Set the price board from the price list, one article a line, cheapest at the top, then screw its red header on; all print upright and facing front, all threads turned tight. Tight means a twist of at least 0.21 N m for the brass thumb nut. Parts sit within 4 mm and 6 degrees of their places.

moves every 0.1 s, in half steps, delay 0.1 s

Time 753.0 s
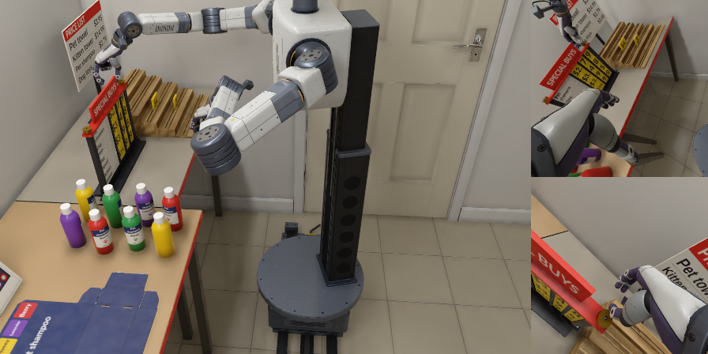C538 R353699660499600500401499489034t516529623i523578625m506577625r491541565l479538555e448663704 L452714588500600500574500433096t515512623i521394624m504394625r487393622l472396602e467662487

R528506495500494500500
R523504486500494500500
R518502481500494500500
R513502478
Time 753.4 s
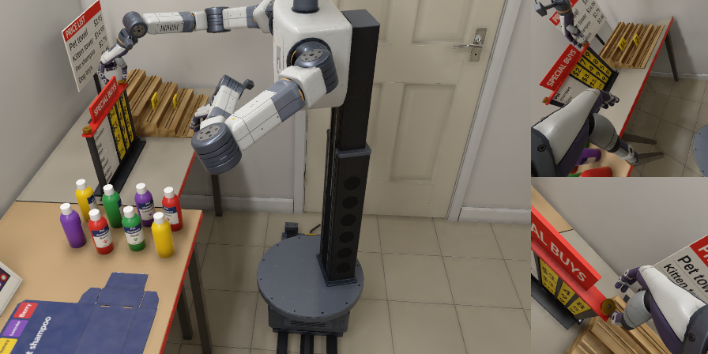C538 R357700660500600500401500486045t510518624i523578625m506577625r491541565l479538555e451663707 L453714588500600500574500433096t515512623i521394624m504394625r487393622l472396602e467662487

R508500482500496500500
hold
hold
hold
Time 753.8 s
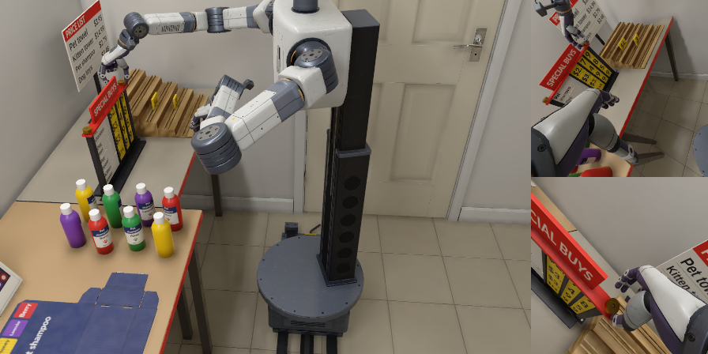C538 R359700659500600501401500483047t507516624i523578625m506577625r491541565l479538555e451663707 L453714588500600500574500433096t515512623i521394624m504394625r487393622l472396602e467662487

R510500491i500495500m500495500r499500501l500501505
R519498493
R524498496i500496500
R521500503t503511499i500498500m500498499r500500499l500501500
R514502505t502523496i499492499m500492498r500500497l500501498
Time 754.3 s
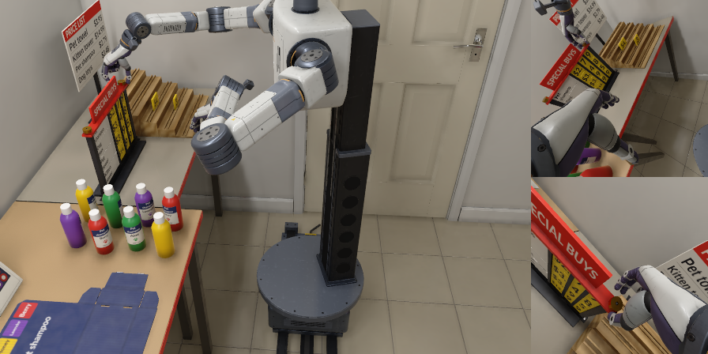C538 R361700657500600500401500483042t514516624i523573625m506573625r490541566l479539559e453663709 L453714587499600500574500433096t515512623i521394624m504394625r487393622l472396602e467662487

Rt500503500i500499500m500500501r500499500l500500501
Rt500504500i500497500m500498500r500499500l500500501
Rt499492502i501504501m500504501r500500502
R500498498t500495501
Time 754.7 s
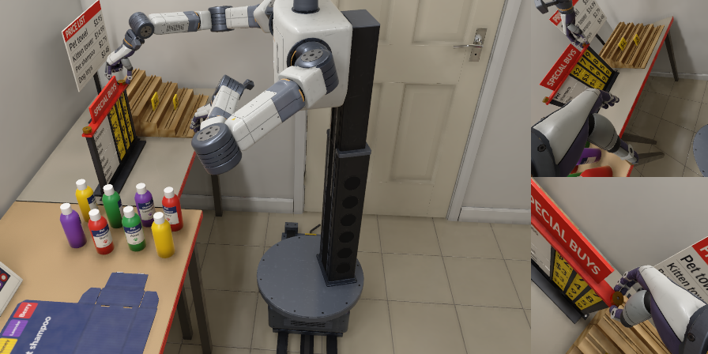C538 R363700658500600500401500483029t515526624i523570625m506570625r490540565l479539559e454663710 L453714588499600500574500433096t515512623i521394624m504394625r487393622l472396602e467662487

hold
hold
Rt500512500i500488500m500489500
hold
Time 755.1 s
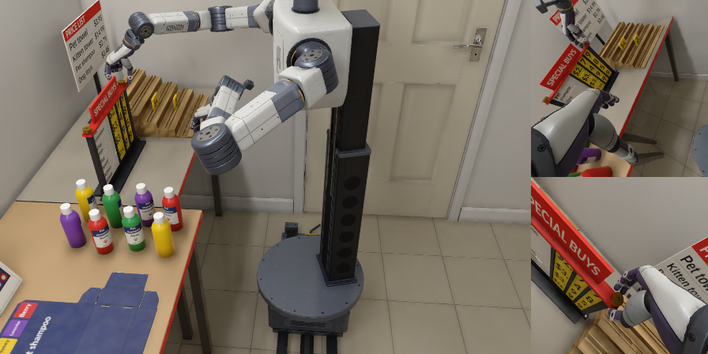C538 R363700658500600500401500483036t515521625i524572626m506572625r490540566l479539559e454663710 L453714588499600500574500433096t515512623i521394624m504394625r487393622l472396602e467662487

Rt500503500i500497500m500498500
Rt501512496i499494497m500497498r500500498l500500499
Rt503526490i498487495m500491495r500500497l500500497
Rt504537483i497480493m499484493l501500497
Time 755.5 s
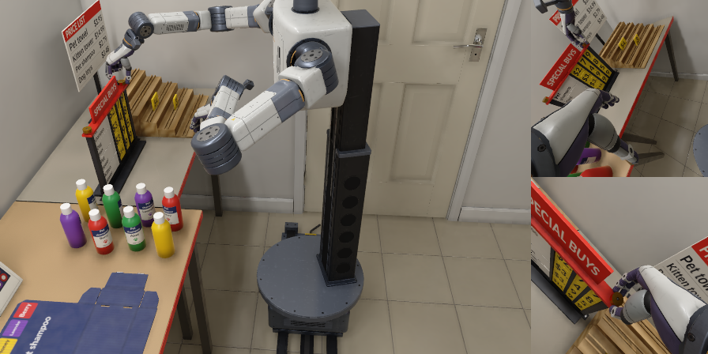C538 R363700658500600500401500483023t515528625i524567626m506565625r490540566l478539559e454663710 L453714588499600500574500433096t515512623i521394624m504394625r487393622l472396602e467662487

Rt505538482i497478492m499484493r500500497
Rt504539481i496476491m499483492r500500497l501501498
Ri496475491l501501498
Rt503538481i497476491r500500497l500500498
